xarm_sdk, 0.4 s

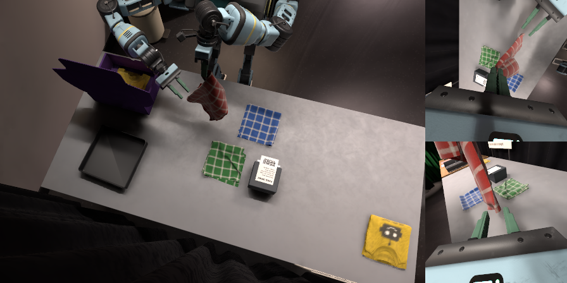R 566 -87 961, 43 82 -37, 88 -47 -1, 32. L 581 29 1206, 40 -1 -92, -92 0 -40, 2. Base. Camera 1095 240 2142, -28 -12 -95, -27 96 -4
right.set_servo_cartesian([566.2, -87.0, 960.9, -178.8, -68.0, 60.8])
right.set_gripper_position(244)
left.set_servo_cartesian([580.6, 29.1, 1206.2, -156.5, -0.6, -90.1])
left.set_gripper_position(17)
base.move(0.0, 0.0, 0.0)

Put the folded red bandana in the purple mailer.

right.set_servo_cartesian([578.8, -62.8, 948.1, -178.7, -68.0, 60.7])
left.set_servo_cartesian([580.6, 29.1, 1206.3, -156.5, -0.5, -90.1])
left.set_gripper_position(14)
base.move(0.0, -0.1, 0.0)
